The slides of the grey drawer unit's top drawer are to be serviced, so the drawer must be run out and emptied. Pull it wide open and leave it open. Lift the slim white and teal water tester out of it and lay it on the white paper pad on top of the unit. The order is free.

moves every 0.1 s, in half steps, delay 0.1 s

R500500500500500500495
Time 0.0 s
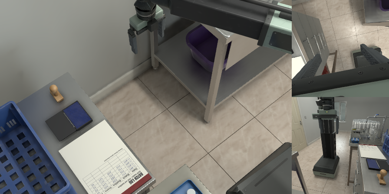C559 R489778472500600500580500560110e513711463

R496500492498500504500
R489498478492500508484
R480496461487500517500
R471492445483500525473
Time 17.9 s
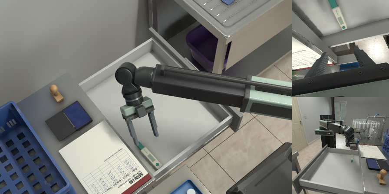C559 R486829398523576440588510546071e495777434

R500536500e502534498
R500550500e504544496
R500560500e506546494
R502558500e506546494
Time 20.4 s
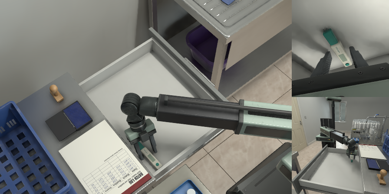C559 R486868399519591464588500547052e499806420

hold
hold
R500500500500500500460
R500500500500500500460
R500500500500500500460
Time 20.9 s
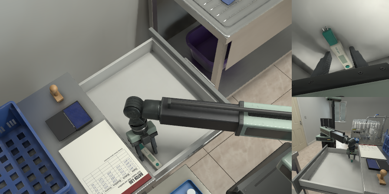C559 R486869399517593468588501547052e500806418

hold
R500500500500500498466
hold
hold
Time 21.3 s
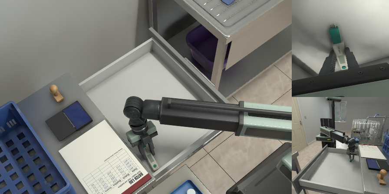C559 R486869399517593468588500547027e500806418

hold
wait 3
R504496502496500498500
R510490504490500496500
R516484505484500493500
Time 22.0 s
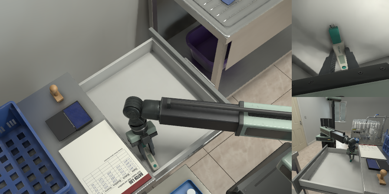C559 R487868399518593467588500547027e500806418

R520478509481500489500
R516478507484500491500
R512482505488500495500
R506490504494500496500
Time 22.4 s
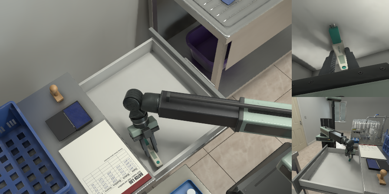C559 R490865400523587456588500547027e500806426

hold
hold
hold
R500496500
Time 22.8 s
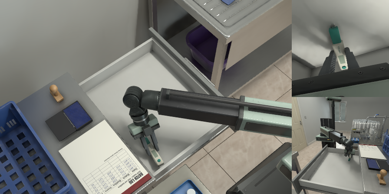C559 R491864401524585454588500547027e500806428

R500488500e500490500
R500474500e500476500
R500462500e500462500
R502450500e498456504
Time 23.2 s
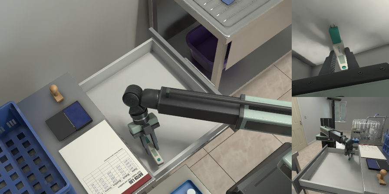C559 R491860401524585454588500547027e500804428

R502440500e496454508
R500440500500500500500e496454508
R498444500e496454504
R500448500e500454500
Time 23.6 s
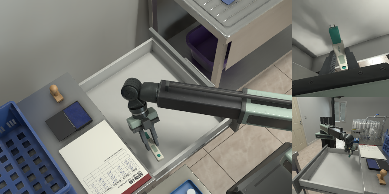C559 R491849401525584452588500547027e499794429

R500446500e500456500
R500444500e498456502
R500448500e500456500
R500446500e500456500
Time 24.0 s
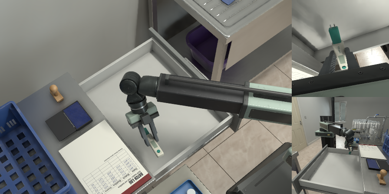C559 R491839401525584452588500547027e499784429

R500446500e500456502
R500446500e500454502
R500448500e502454500
R500456500e504456494
